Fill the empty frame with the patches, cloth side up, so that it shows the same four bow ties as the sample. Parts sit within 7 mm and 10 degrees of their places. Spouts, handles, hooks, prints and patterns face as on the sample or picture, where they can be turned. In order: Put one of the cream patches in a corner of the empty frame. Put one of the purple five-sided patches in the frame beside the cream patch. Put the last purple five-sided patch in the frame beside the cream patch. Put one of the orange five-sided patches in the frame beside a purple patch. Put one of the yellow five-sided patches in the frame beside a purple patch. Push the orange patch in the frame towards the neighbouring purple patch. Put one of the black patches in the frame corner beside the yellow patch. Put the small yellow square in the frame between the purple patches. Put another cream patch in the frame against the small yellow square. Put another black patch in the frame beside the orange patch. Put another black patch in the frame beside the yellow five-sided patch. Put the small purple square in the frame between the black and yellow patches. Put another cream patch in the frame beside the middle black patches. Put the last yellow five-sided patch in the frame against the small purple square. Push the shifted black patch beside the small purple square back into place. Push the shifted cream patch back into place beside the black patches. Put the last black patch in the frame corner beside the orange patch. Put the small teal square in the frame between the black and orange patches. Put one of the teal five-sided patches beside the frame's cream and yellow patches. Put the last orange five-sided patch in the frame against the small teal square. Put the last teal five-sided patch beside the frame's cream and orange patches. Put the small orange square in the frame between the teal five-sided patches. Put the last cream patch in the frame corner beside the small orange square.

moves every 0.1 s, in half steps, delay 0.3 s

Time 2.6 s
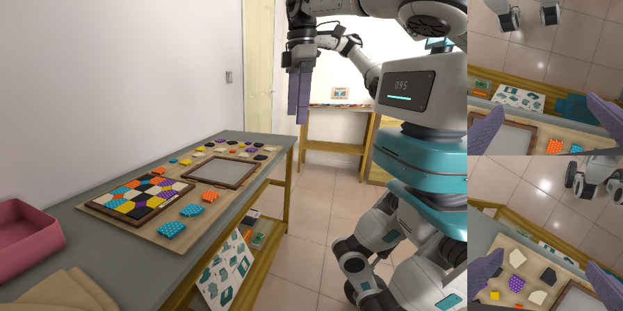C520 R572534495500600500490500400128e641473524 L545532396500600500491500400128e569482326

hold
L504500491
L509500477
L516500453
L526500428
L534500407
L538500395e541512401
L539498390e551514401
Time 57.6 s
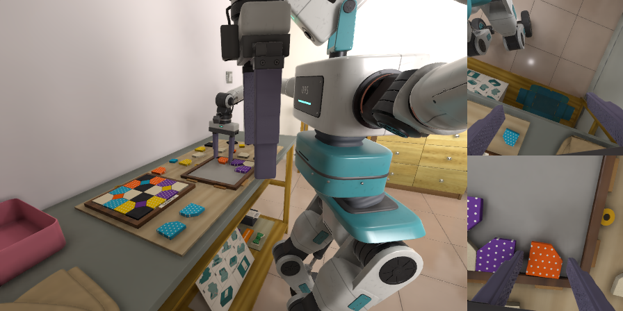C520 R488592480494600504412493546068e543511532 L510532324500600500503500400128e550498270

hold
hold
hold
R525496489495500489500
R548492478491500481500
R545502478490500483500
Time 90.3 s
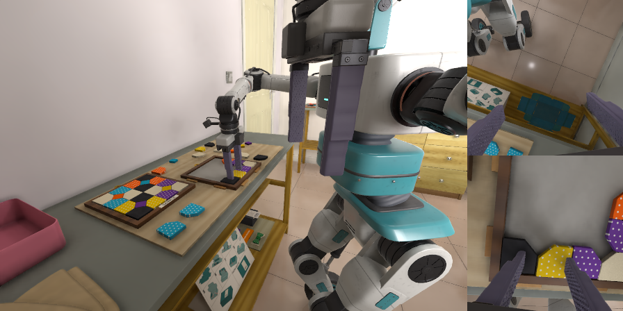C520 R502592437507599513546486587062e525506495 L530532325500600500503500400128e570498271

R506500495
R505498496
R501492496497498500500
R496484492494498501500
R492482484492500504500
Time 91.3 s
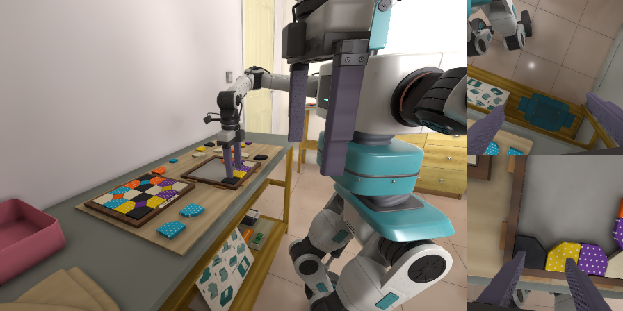C520 R501588432503600507545492589062e526505496 L530532325500600500503500400128e570498271

R502494514501498498467
R505488535501496498500e515484523
R508484562503492500500e528486544
R511484584504490498500e539494559
R512488601507488497500e549496569
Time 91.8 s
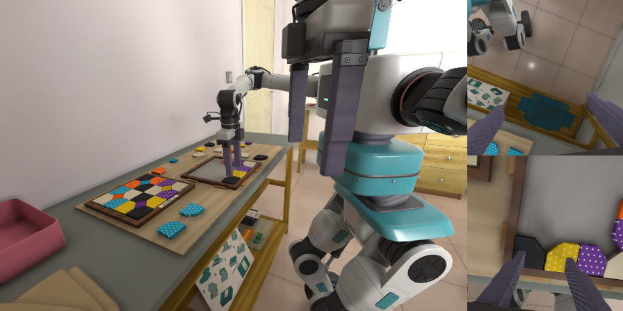C520 R501587436504600507544492590062e528504498 L530532325500600500503500400128e570498271

R513490612507486497500
R513490617507484497500
R513492617507484497500
R514496615508486496500
R514498615510486497500
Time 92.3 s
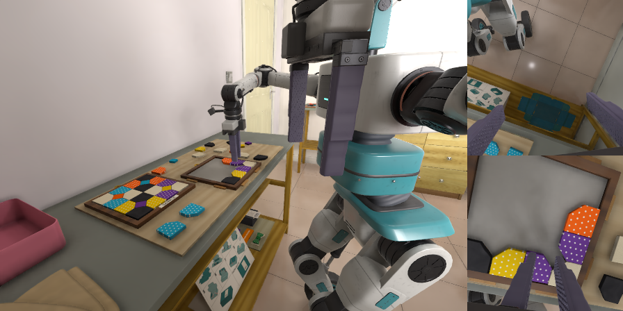C520 R504583463504599512532488594029e542504517 L530532325500600500503500400128e570498271

R514500615508486499500
R514502615508486499500e572514541
R513504617508486499500e569516534
R511506616508484499500e571518531
R514510615508484499500
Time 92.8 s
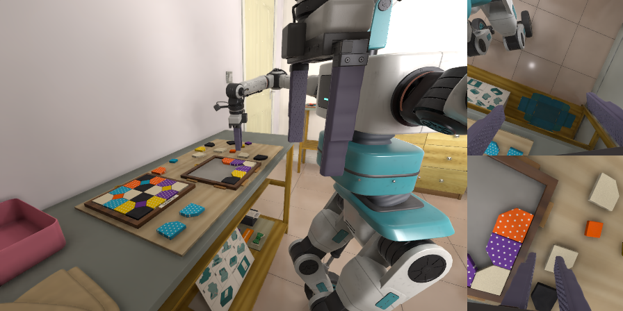C520 R508583498504598519517480596029e562508531 L530532325500600500503500400128e570498271

R512510614507486500500
R512510607507486500500
R512512594506488499500
R507514569506492499500
R504514542504494501500
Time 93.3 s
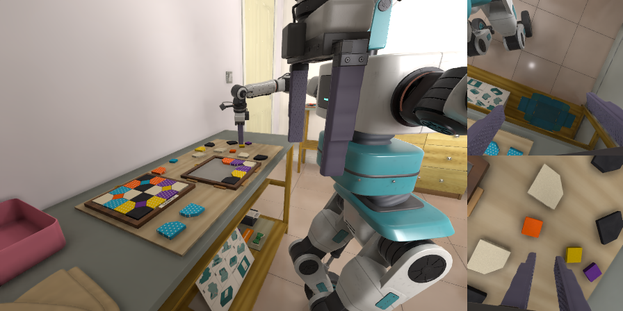C520 R512585526501597525505475597029e580514538 L530532325500600500503500400128e570498271

R502508521
hold
hold
hold
hold
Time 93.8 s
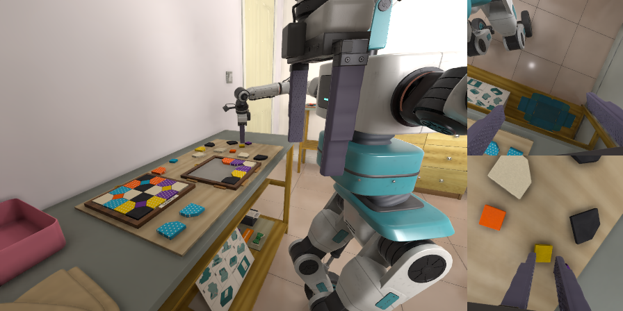C520 R513588537500596527501473596029e585517539 L530532325500600500503500400128e570498271

hold
R498500499
hold
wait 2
R498512499
R498522499500498500500
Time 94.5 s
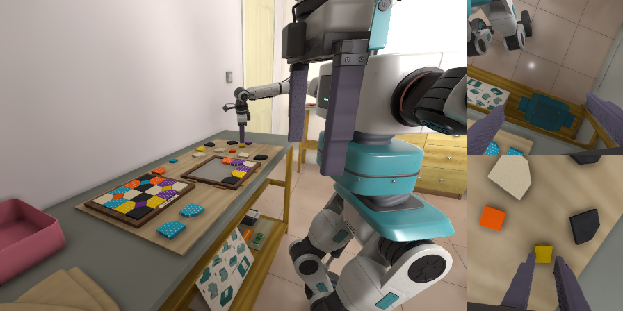C520 R513588537500596527501473596029e585516539 L530532325500600500503500400128e570498271

R500528500
R499528502
R500526500
R500520500
R500512500
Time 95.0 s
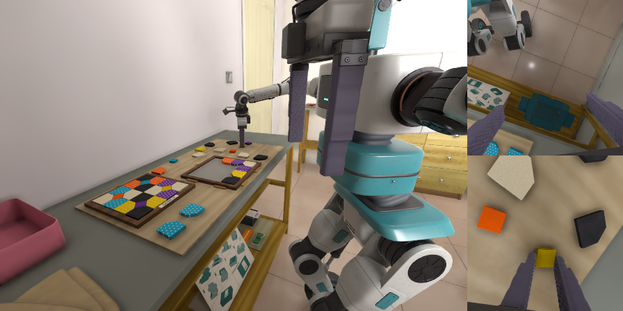C520 R513594537500596527500473596029e584517538 L530532325500600500503500400128e570498271

R500510500498498499480
hold
hold
hold
R500512497497500500500
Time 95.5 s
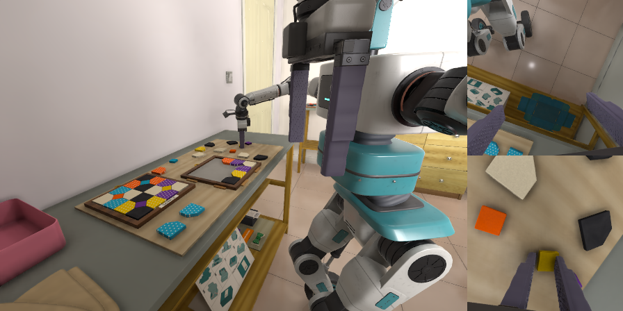C520 R513595537500596527499473596030e584517538 L530532325500600500503500400128e570498271

hold
R500514497
R500504497496500499495
R501488496
R499466484498506499500
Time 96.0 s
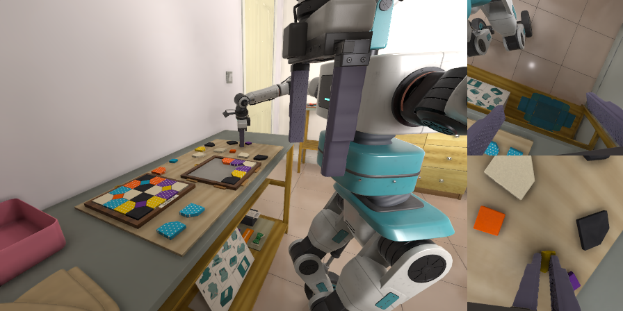C520 R513595537500596528500472596014e583517538 L530532325500600500503500400128e570498271

R494444467500514500500
R491446440503528500496
R487462418506540499500e429468482
R485480401507546497500e414458473
R486494392504552498500
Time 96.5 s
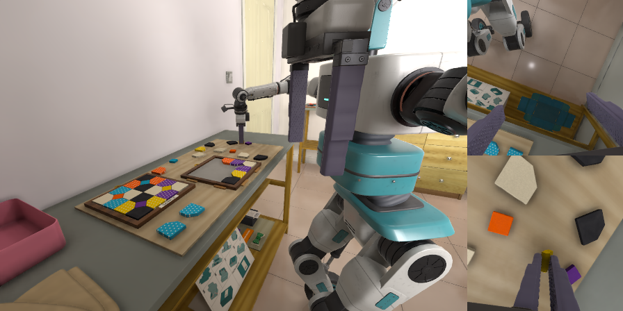C520 R512585530503596528511472595013e579515538 L530532325500600500503500400128e570498271

R487500388504554498500
R485500386505554496500
R482500387505554496500
R484502388504556498500
R485502386502556497500
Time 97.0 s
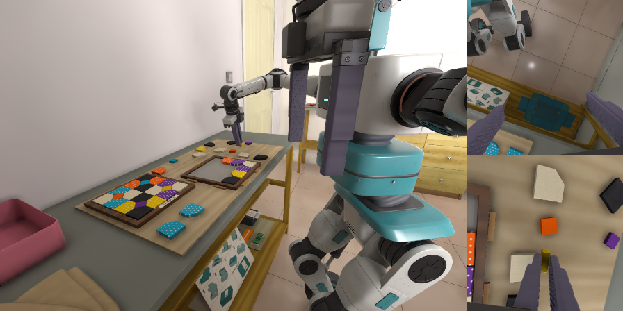C520 R507583500519594528552466578013e553506526 L530532325500600500503500400128e570498271

R485502389502554497500
R485506396502548497500e445502436
R486512409501544496500e454500440
R490520434500534497500e468510458
R495526459501520498500
